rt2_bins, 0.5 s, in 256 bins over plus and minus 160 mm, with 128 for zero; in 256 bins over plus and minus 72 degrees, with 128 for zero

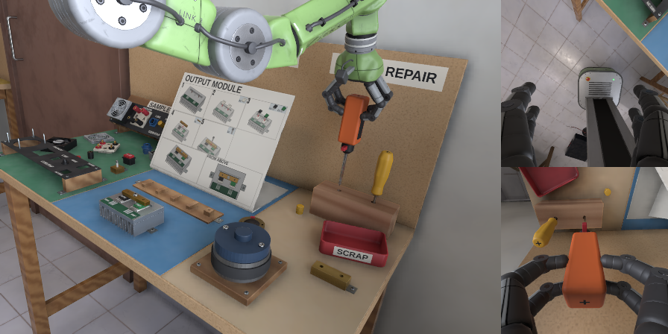R 472 -697 1061, 26 -22 -94, 62 78 -1, 36, tips 19 -26 131, 18 26 130, -18 26 130, -18 -25 130. L 351 166 1024, 0 0 -100, 0 -100 0, 126, tips 18 74 147, 18 -74 147, -18 -74 147, -18 74 147. Base. Camera -291 -418 1227, 92 -7 -38, -4 -100 9

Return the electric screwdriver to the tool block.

0 130 127 115 127 128 128 213 127 127 128 128 128 128 128 128 128 128 128 128 128 128 128 128 128 128 0 128 128 128 128 128 128 128 128 128 128 128 128 128 128 128
